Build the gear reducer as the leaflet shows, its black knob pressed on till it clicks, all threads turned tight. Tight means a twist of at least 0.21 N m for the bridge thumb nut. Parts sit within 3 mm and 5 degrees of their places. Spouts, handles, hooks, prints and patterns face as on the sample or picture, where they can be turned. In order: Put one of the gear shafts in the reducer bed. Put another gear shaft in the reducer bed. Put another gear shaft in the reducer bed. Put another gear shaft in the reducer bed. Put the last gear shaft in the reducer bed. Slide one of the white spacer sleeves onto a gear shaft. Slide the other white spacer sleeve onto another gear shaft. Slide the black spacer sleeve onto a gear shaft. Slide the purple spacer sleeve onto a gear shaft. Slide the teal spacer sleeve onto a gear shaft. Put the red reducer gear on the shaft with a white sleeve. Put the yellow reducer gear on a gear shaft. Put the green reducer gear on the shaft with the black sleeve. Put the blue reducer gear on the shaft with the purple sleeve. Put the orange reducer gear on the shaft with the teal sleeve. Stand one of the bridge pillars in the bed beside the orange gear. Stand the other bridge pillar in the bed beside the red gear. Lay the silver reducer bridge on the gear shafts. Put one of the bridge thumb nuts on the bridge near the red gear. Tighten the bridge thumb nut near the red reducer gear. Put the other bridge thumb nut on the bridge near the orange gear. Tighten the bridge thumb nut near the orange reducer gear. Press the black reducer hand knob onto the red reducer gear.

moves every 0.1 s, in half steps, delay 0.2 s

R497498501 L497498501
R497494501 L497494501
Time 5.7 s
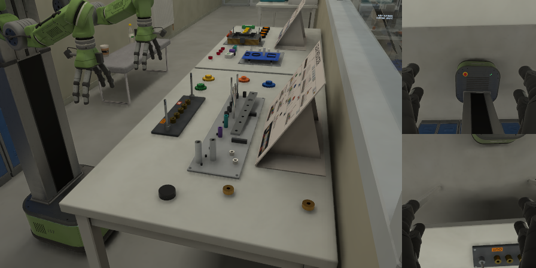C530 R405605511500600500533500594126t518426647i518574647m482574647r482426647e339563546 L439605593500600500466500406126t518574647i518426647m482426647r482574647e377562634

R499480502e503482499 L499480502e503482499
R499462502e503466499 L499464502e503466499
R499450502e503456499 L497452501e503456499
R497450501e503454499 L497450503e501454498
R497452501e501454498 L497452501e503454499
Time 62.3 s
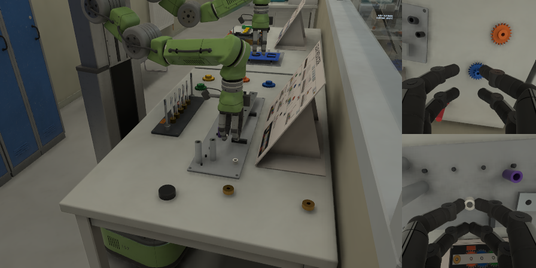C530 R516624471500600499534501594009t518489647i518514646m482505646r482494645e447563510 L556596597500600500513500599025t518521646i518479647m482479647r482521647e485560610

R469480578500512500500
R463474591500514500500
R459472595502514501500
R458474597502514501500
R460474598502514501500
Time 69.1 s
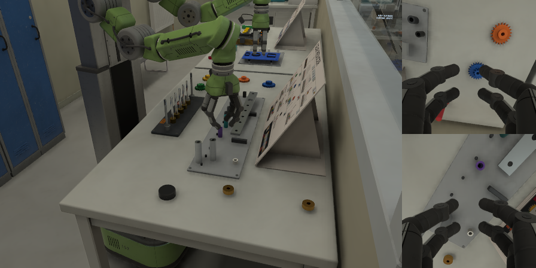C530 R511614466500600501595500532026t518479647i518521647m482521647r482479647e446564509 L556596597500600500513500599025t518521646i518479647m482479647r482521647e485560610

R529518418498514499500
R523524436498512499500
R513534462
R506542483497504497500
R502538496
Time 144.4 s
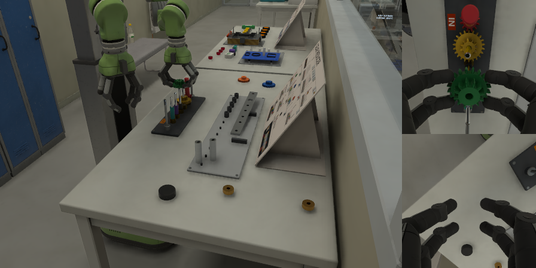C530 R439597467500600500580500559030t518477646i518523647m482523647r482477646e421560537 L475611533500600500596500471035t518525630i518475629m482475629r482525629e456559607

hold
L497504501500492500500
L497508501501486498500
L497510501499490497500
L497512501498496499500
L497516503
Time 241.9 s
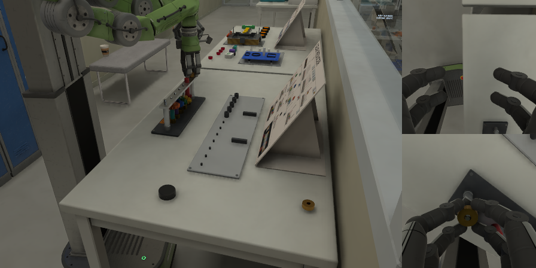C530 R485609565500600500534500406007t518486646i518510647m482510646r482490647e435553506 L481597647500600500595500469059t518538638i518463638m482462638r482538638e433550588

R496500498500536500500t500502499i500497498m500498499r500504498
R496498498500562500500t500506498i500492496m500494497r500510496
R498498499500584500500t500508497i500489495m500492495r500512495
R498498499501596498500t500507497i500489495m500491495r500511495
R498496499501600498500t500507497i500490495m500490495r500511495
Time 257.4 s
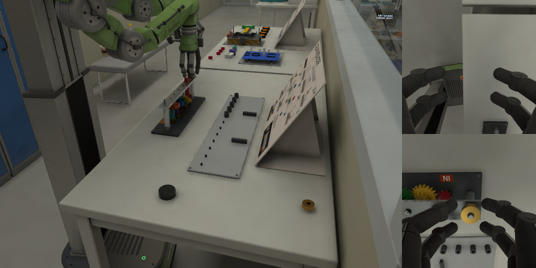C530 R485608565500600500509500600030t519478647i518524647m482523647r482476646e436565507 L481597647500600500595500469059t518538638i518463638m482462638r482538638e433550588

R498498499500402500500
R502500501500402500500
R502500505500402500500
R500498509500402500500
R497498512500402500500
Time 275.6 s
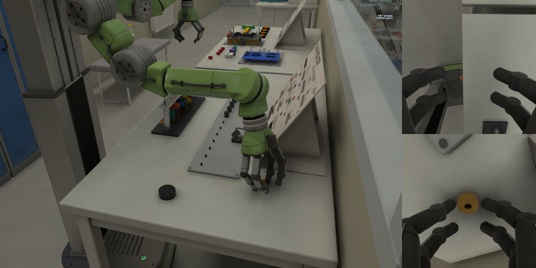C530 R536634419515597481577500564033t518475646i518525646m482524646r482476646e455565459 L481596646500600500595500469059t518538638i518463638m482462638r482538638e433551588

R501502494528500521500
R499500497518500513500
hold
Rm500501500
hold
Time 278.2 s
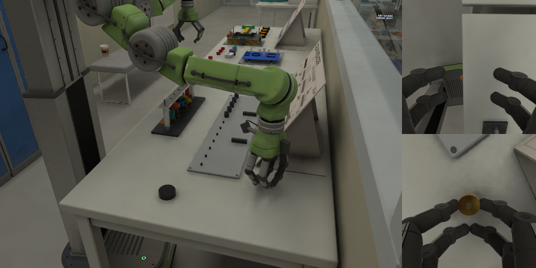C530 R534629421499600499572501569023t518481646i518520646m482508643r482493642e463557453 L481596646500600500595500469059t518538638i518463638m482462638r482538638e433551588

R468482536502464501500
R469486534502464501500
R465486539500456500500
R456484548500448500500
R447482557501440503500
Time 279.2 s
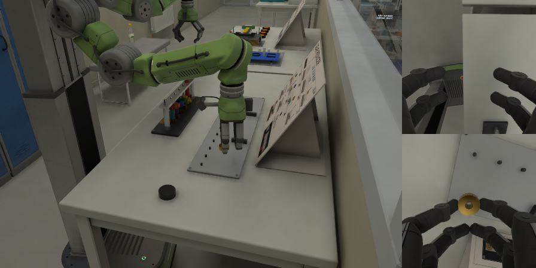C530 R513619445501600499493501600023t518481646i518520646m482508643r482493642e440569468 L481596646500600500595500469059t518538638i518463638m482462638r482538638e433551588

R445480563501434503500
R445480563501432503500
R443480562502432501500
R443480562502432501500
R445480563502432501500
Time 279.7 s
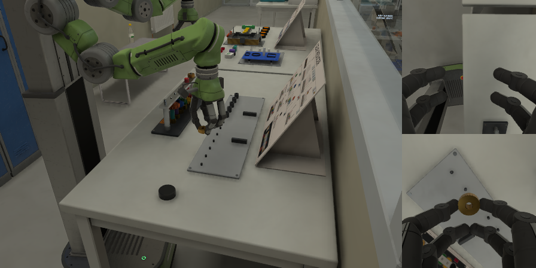C530 R497612464501600499430501571023t518481646i518520646m482508643r482493642e420569476 L481597646500600500595500469059t518538638i518463638m482462638r482538638e434551588

R445480563499432502500
R443480562499434502500
R444480560502434501500
R448482555502438501500
R453484551502444501500
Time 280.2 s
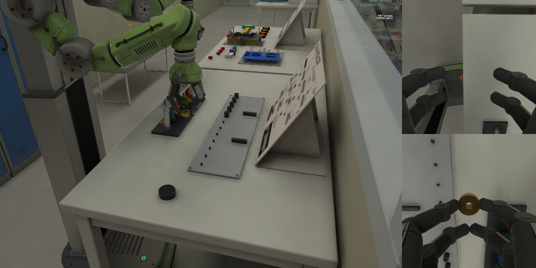C530 R481607481501600499401501515023t518481646i518520646m482508643r482493642e406564476 L481597646500600500595500469059t518538638i518463638m482462638r482538638e434551588

R460486543501454503500
R466488535501462503500
R472490531502466501500
R474492528502468501500
R470492532502464501500
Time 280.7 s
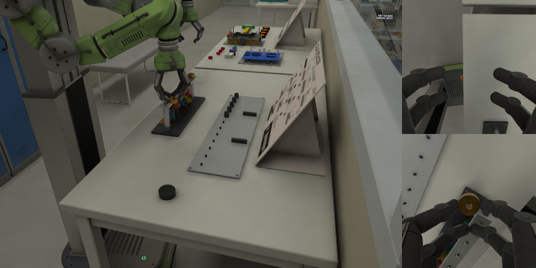C530 R470603494500600499405500469023t518481646i518520646m482508643r482493642e399561473 L481596646500600500595500469059t518538638i518463638m482462638r482538638e434551588

R465492539500458500500
R471498531500466500500
R481504518502480501500
R490506507502492501500
R497506503
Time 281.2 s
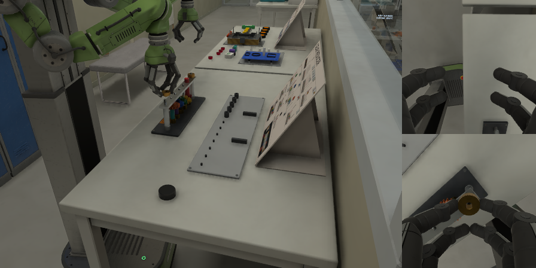C530 R463601502500600499419500442023t518481646i518520646m482508643r482493642e397559470 L481596646500600500595500469059t518538638i518463638m482462638r482538638e434551588

hold
hold
R499500497500500500500
hold
Rt500508498i500486495
hold
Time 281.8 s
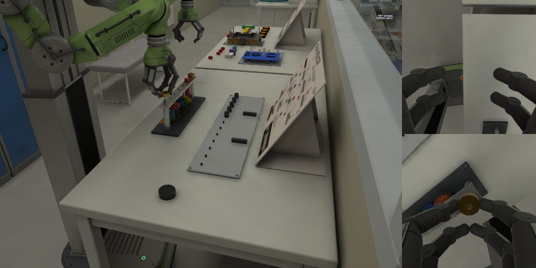C530 R462603503500600500421500438023t518481646i518520646m482508643r482493642e396560469 L481597646500600500595500469059t518538638i518463638m482462638r482538638e434551588

hold
hold
hold
R496506500503500499500e491488496 Le500502500
R496512500503500497500
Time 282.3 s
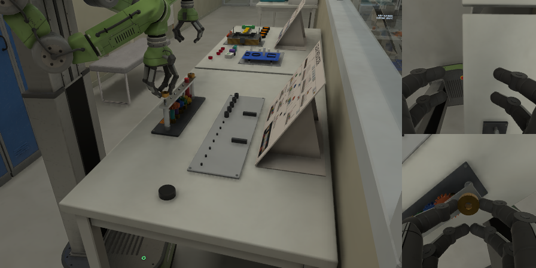C530 R462603503500600500421500438023t518480647i518519646m482508643r482493642e396560469 L481596646500600500595500469059t518538638i518463638m482462638r482538638e434551588

R498514499
R498514499
R498514499
R498514499
R500514500
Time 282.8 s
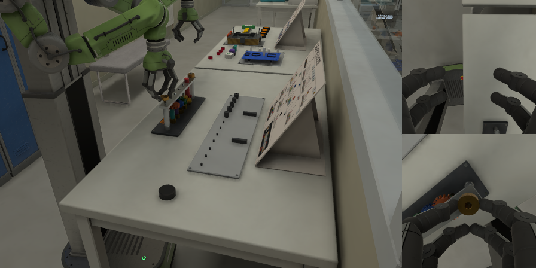C530 R462607504501600501421502439023t518480647i518519646m482508643r482493642e394560468 L481596646500600500595500469059t518538638i518463638m482462638r482538638e434551588

R498514499
R498508499
hold
hold
R502500501499522502500t500510496i500486495m500499499r500502499
R505500502498548504500m500498499
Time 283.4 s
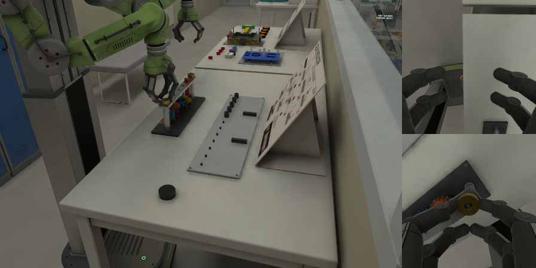C530 R462609504501600501421502439023t518480647i518519646m482508643r482493642e394561468 L481596646500600500595500469059t518538638i518463638m482462638r482538638e434551588

R510500502499574502500
R514500504499592502500
R515500500500598500500
R515500496500600500500
R514500493500600500500
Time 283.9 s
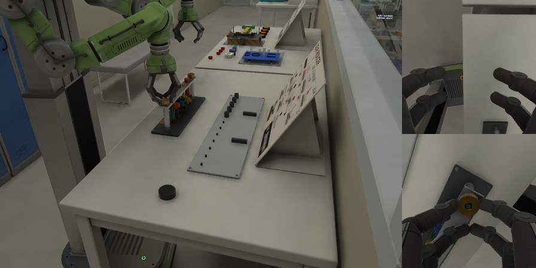C530 R464609505500600500401500486022t518481646i518519646m482508642r482494642e398563470 L481597647500600500595500469059t518538638i518463638m482462638r482538638e434551588

R513500491500600500500
R512500488500600500500
R508500486500600500500
R507500484500600500500
R504500482500600500500
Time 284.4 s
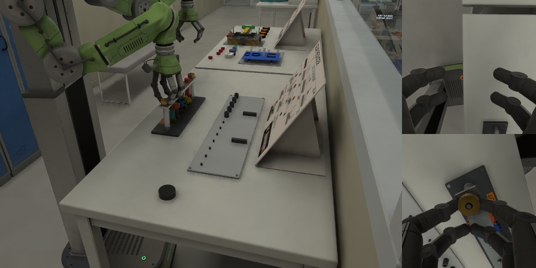C530 R469609503500600500438500579022t518481646i518519646m482508642r482494642e401569473 L481597647500600500595500469059t518538638i518463638m482462638r482538638e434551588

R501500483500600500500
R499500482500600500500
R495500482500600500500
R492500483500600500500
R489500486500600500500
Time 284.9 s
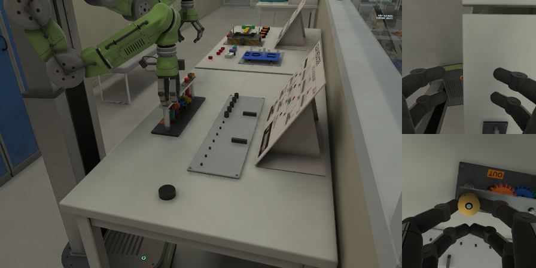C530 R470609499500600500520500598022t518481646i518519646m482508642r482494642e401572473 L481597647500600500595500469059t518538638i518463638m482462638r482538638e434551588

R486500487500600500500
R485500489500600500500
R484500491500598500500
R487500494500582500500
R490500498500560500500t500507498i499489496m500499500r500501500
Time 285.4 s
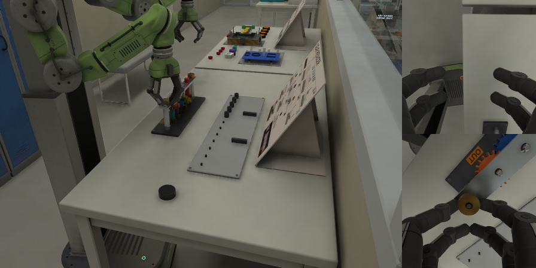C530 R466609495500600500595500532022t518481646i518519646m482508642r482494642e398575472 L481597647500600500595500469059t518538638i518463638m482462638r482538638e434551588

R494500499500530500500t500502499i500496499
Rt500499500i500501500m500501500r500499500
R500500500500498500500t500499500i500501500
R500500500500492500500t500499500i500502500m500502500r500498500
R501498503500474500500t500499500m500502500r500498500
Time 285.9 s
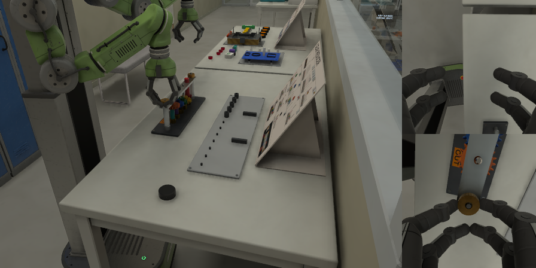C530 R465609495500600500600500496024t518480646i518520646m482508643r482493642e397575472 L481596646500600500595500469059t518538638i518463638m482462638r482538638e434551588

R504494506500450500500
R505494509500422500500
R503498512500402500500t500501500m500505502r500494502
R500500513502394501500m500508503r500491503
R497498512502392501500m500508503r500491503
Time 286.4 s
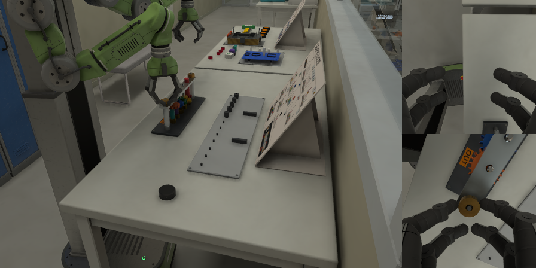C530 R466608497500600500594500533028t518478646i518522646m482510642r482491642e398573472 L481597646500600500595500469059t518538638i518463638m482462638r482538638e434551588

R491498509500392500500t501499500m500507502r500493502
R491500505501392498500r500495501
R495500502501392498500m500503501r500496501
R498498499500392500500
R498500499500392500500
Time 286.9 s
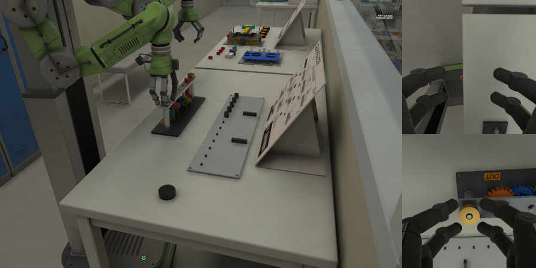C530 R465609500500600500521500598028t519478646i518522646m482520646r482481645e398570471 L481597646500600500595500469059t518538638i518463638m482462638r482538638e434551588

R498500499500392500500m500501500
R498500499500392500500
R498498499500392500500
R499498497501392498500
R499500497501392498500t500502500i500498500m500498500r500502500
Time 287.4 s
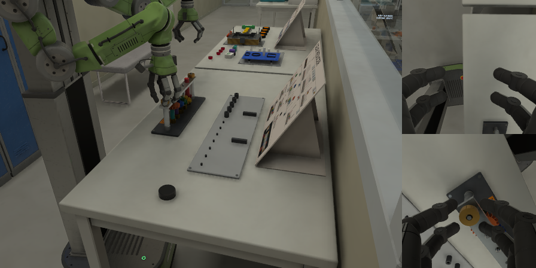C530 R465609500500600500427500568028t519478646i518522646m482521646r482478646e397565471 L481597646500600500595500469059t518538638i518463638m482462638r482538638e434551588

R496500498500392500500t500504500i500496500m500496500r500504500
R498500499500390500500t500504500i500496500m500496500
R498500499500390500500t500504500i500496500m500496500r500504500
R499498497501392498500t500501500
R498498499501392498500t500505499i500492498m500492498r500507498
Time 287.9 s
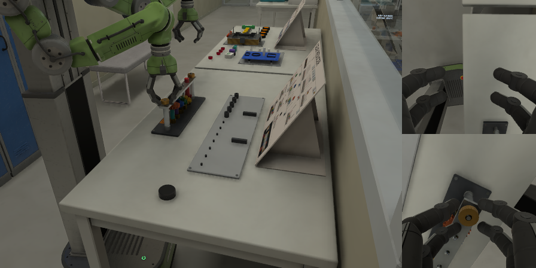C530 R465609500500600500407500462021t519482646i518519646m482518646r482482646e396560470 L481596646500600500595500469059t518538638i518463638m482462638r482538638e434551588

R498500499500392500500t499500500i500499500m500499500r500500501e500500500
R498502499500392500500t500504499i500495499m500495499r500505499e502510501 Le498494499
R499502497500392500500t500500501i500502501m500502501r500498501
R499502497500392500500t500503500i500496499m500496499r500504499e498498499
R498504499500396500500t500500501i500500501m500500501r500501501
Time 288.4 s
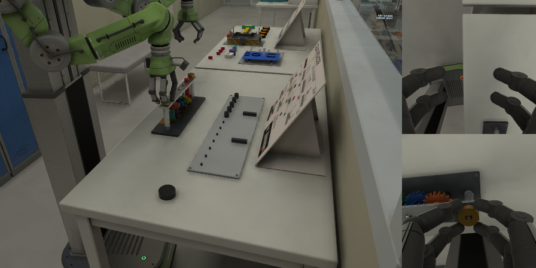C530 R465609500500600500485500401012t518485646i518513646m482513646r482486646e395558470 L481596646500600500595500469059t518538638i518463638m482462638r482538638e433550588

R498502499501412498500t500504500i500497501m500497501r500503501
R498500499500434500500t500504500i500497501m500497501r500503501
R498500499500464500500t500505500i500496500m500496500r500505500
Rt500499500i500495500m500495500r500505500
Rt500499500i500500499m500495500r500506500
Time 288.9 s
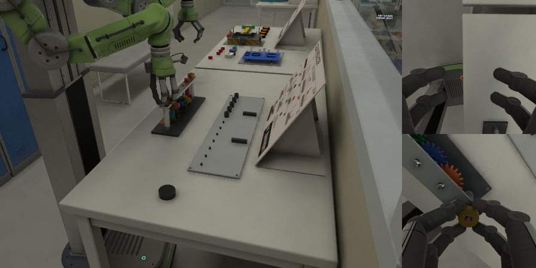C530 R465609500500600500560500420006t519489646i518511647m482510647r482489647e395557470 L481597646500600500595500469059t518538638i518463638m482462638r482538638e433550588

R499500497500500500500t500501499i500498499m500498499r500502499
Rt500506498i500493497m500494497r500507496
Rt500510497i500487495m500489494r500512494
Rt500508497i500489495m500491495r500510495
R498498499i500491496
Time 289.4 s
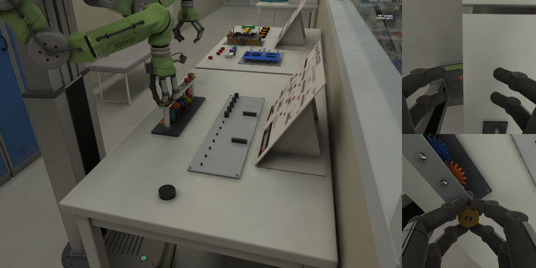C530 R465609500500600500562500421004t519490646i518509646m482507646r482492647e395557470 L481596646500600500595500469059t518538638i518463638m482462638r482538638e433550588

R498498499500514500500t499505498m500491496r500510496
R498498499500538500500
R498498499500564500500
R498498499500590500500
R498498499500604500500
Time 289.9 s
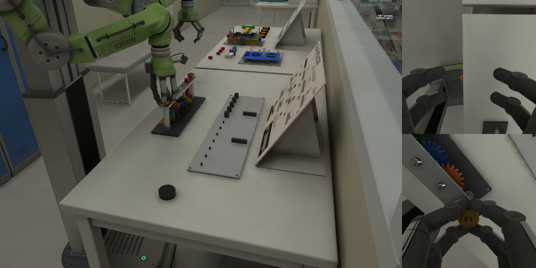C530 R465610500500600500550500414000t519493646i518506645m482504645r482495646e395558470 L481596646500600500595500469059t518538638i518463638m482462638r482538638e433550588

R498498499501608498500t500506497i500490495m500492496r500509495
R499498497500610500500t500507497i500488495m500490496r500511495
R498498499500610500500t500508496i500487494m500489495r500512494
R500498500500610500500
R501498498500608500500
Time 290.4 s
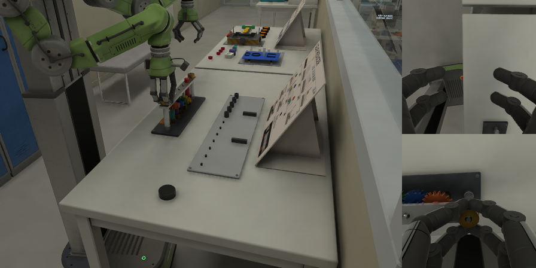C530 R465610500500600500459500409000t519493645i518506645m482504645r482496645e395562470 L481596646500600500595500469059t518538638i518463638m482462638r482538638e433550588

R499498497500608500500
R499498497500610500500m500490495
R501498498500610500500
R499498497500608500500
R499498497500608500500
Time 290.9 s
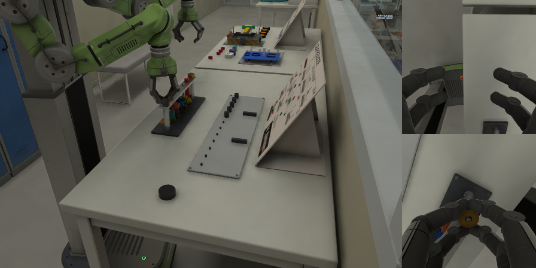C530 R465610500500600500401500489000t519494645i518506645m482503645r482497645e396567471 L481597647500600500595500469059t518538638i518463638m482462638r482538638e433550588

R499498497500610500500e504504502
R499498497500608500500e500498500
R499498497500608500500e500498500
R497498497500610500500e500498500
R497498497500610500500
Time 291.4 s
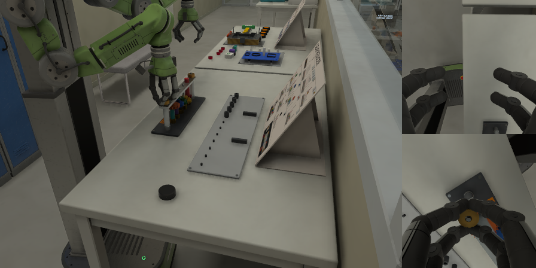C530 R465610500500600500448500585000t519494645i518506645m482503645r482497645e397570471 L481597647500600500595500469059t518538638i518463638m482462638r482538638e433550588

R497498497500608500500e500500500
R497498497500608500500e498494499 Le500500500
R497498497500610500500e498496499
R497496497501610498500e498500499
R497496497501608498500e498500499
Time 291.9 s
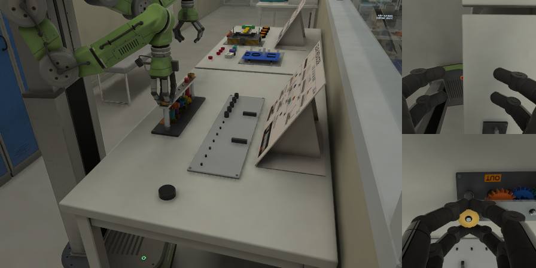C530 R465610500500600500547500588000t519494645i518506645m482503645r482497645e398570471 L481597647500600500595500469059t518538638i518463638m482462638r482538638e433550588

R496498498500608500500e498498499
R496498498500598500500
R496496498502578501500
R496498498500550500500t499507497i500489495m500491495r500508495
Rt499500499i500497498m500500499r500500499
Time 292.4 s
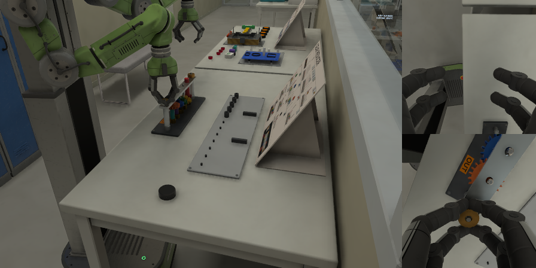C530 R465610500500600499598500518000t519494645i518506645m482503645r482497645e398570471 L481597646500600500595500469059t518538638i518463638m482462638r482538638e433550588

R496496498501488498500t499493501i500506500m500509501r500491501
R496494498501460498500t499491501i500509501m500512502r500487502
R498492499500434500500t499491502i500510501m500513502r500487502
R498496499500410500500i500508501m500510502r500490502
R498500499500396500500t500499500i500503500m500503500r500497500
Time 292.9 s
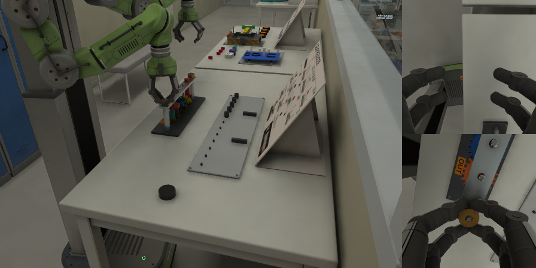C530 R465609500501600500599499516010t518487646i518512646m482511646r482489646e398570471 L481597646500600500595500469059t518538638i518463638m482462638r482538638e433550588

R499500497500392500500i500499500
R499498497500392500500m500498500r500502500
R498500499500392500500
R498500499500392500500r500501500
R498500499500392500500
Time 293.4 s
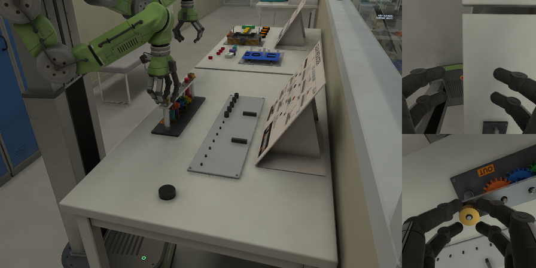C530 R465609500500600500541500591015t518484646i518516646m482516647r482484647e396566471 L481597646500600500595500469059t518538638i518463638m482462638r482538638e433550588

R498498499500392500500
R498498499500392500500
R498500499501392498500
R499500497501392498500
R499500497500392500500
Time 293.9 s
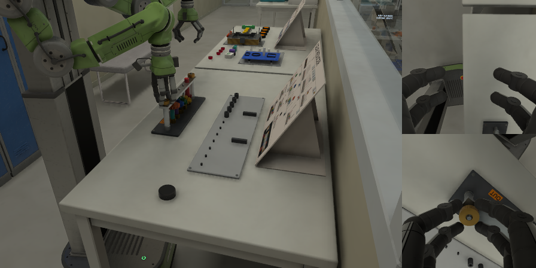C530 R465609500499600500451500587015t518484646i518515646m482516647r482485647e396562471 L481597646500600500595500469059t518538638i518463638m482462638r482538638e433550588

R498500499500390500500
R498498499501390498500
R498498499501392498500e498500499
R498500499498392499500
R498500499498392499500e500500500
